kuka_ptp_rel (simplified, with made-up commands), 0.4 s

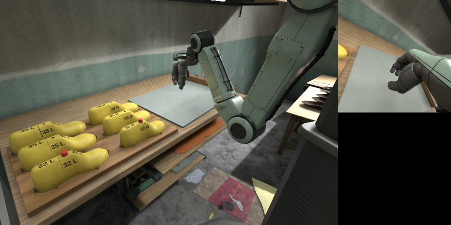R joints -21 6 137 -14 -100 11, 527 137 142, 13 0 -99, 99 3 13, 28, tips 19 32 149, 31 79 150, 8 80 150, -13 48 80. Torso joints 662. Base. Camera -256 448 444, 83 -28 -48, -31 -95 2

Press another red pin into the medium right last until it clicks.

PTP_REL {A1 15.90, A2 4.91, A3 -7.13, A4 7.64, A5 3.46, A6 -6.01}
GRIP(28.4)
